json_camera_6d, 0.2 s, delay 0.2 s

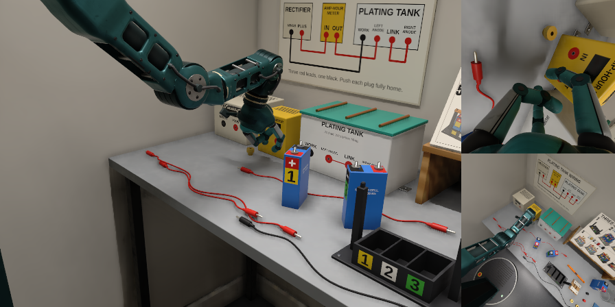R 98 -19 1143, 29 66 70, 77 -59 24, 34, tips 0 29 107, 21 12 152, -20 12 153. Base. Camera 437, 0 -94 -35
{"arm": {"position": [0.098, -0.019, 1.143], "rotation": [-0.567, -0.468, 0.678, 0.772, -0.589, 0.239], "gripper": 0.034, "thumb": [0.000, 0.029, 0.107], "index": [0.021, 0.012, 0.152], "middle": [-0.020, 0.012, 0.153]}, "base": [0.000, 0.000, 0.000]}

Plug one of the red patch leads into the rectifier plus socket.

{"arm": {"position": [0.095, -0.020, 1.127], "rotation": [0.017, -0.661, 0.750, 0.988, -0.103, -0.113], "gripper": 0.035, "thumb": [0.000, 0.029, 0.107], "index": [0.021, 0.012, 0.152], "middle": [-0.020, 0.011, 0.153]}, "base": [0.000, 0.000, 0.000]}
